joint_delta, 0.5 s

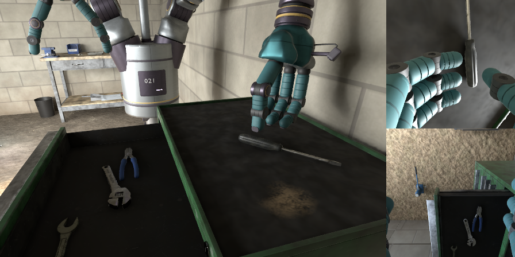R joints 2 10 -2 119 -25 53 -78, 534 -298 337, 0 0 -100, 0 100 0, 202, tips 0 -119 232, 37 116 235, 0 116 235, -37 116 235. L joints 7 64 1 47 -9 58 116, 968 236 162, 18 -21 -96, 49 -83 27, 37, tips 0 72 232, 37 6 220, 0 7 220, -37 7 220. Torso joints 199. Camera 1471 -111 395, -89 23 -40, 26 97 -1

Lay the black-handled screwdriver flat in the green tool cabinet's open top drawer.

R500500500500500501500500 L505501492497522497558501t500500500i500500499m500500500r500500500
